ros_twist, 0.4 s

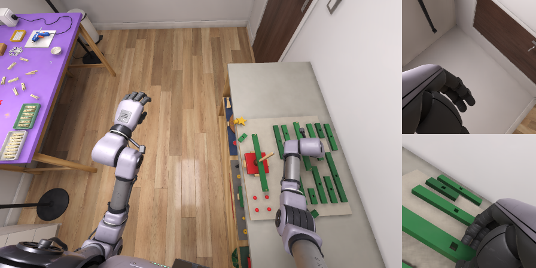R 569 -465 69, 13 4 -99, 30 -96 0, 20, tips 15 29 124, 22 65 124, 5 64 125, -12 42 56, -28 40 51. L 478 295 345, 69 8 -72, -73 12 -67, 42, tips 15 -18 124, 23 -76 125, 5 -75 125, -13 -76 122, -34 -76 109. Base. Head 13 69. Camera 214 13 882, 35 8 -93, 23 -97 0

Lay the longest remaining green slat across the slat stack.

right_twist: {linear: {x: -0.008, y: 0.018, z: 0.029}, angular: {x: 0.00, y: 0.00, z: 0.16}}
right_gripper: {position: 0.005}
right_thumb: {thumb_x: 0.000, thumb_y: 0.000, thumb_z: 0.000}
right_index: {index_x: 0.000, index_y: -0.002, index_z: 0.001}
right_middle: {middle_x: 0.000, middle_y: 0.000, middle_z: 0.000}
right_ring: {ring_x: 0.000, ring_y: 0.004, ring_z: -0.001}
right_little: {little_x: 0.000, little_y: 0.000, little_z: 0.000}
left_twist: {linear: {x: 0.000, y: 0.000, z: 0.000}, angular: {x: 0.00, y: 0.00, z: 0.00}}
left_gripper: {position: 0.042}
left_thumb: {thumb_x: 0.000, thumb_y: 0.000, thumb_z: 0.000}
left_index: {index_x: 0.000, index_y: 0.000, index_z: 0.000}
left_middle: {middle_x: 0.000, middle_y: 0.000, middle_z: 0.000}
left_ring: {ring_x: 0.000, ring_y: 0.000, ring_z: 0.000}
left_little: {little_x: 0.000, little_y: 0.000, little_z: 0.000}
cmd_vel: {linear: {x: 0.000, y: 0.000}, angular: {z: 0.000}}
head: {pan: 0.00, tilt: 0.00}
